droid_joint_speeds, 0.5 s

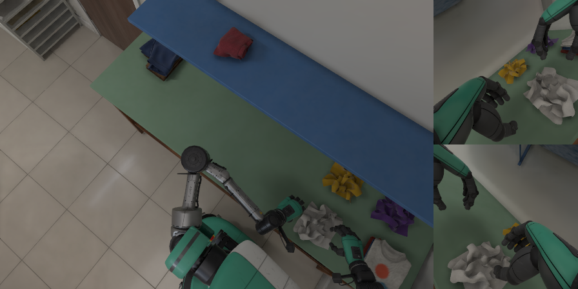R joints 90 100 -67 139 98 -45 14, 424 -220 172, 8 24 -97, 86 46 19, 41, tips 15 19 125, 21 74 126, 4 75 126, -13 75 121, -27 77 109. L joints 116 36 -92 137 53 -74 94, 410 -46 162, 12 -22 -97, -94 30 -18, 40, tips 15 -19 124, 21 -74 125, 4 -74 125, -13 -75 121, -28 -77 109. Torso joints 162. Base. Camera 218 193 1219, 21 17 -96, 60 -80 0

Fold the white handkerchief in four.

[0.00, 0.26, -0.69, -0.11, 0.46, 0.64, -1.43, 0.58, 0.000, 0.000, 0.000, 0.000, 0.000, 0.000, 0.000, 0.000, 0.000, 0.000, 0.000, 0.000, 0.000, 0.000, 0.000, -0.16, -0.79, -0.37, -0.32, -0.67, -0.29, 0.38, 0.58, 0.000, 0.000, 0.000, 0.000, 0.000, 0.000, 0.000, 0.000, 0.000, 0.000, 0.000, 0.000, 0.000, 0.000, 0.000, 0.002, 0.000, 0.000, 0.000]
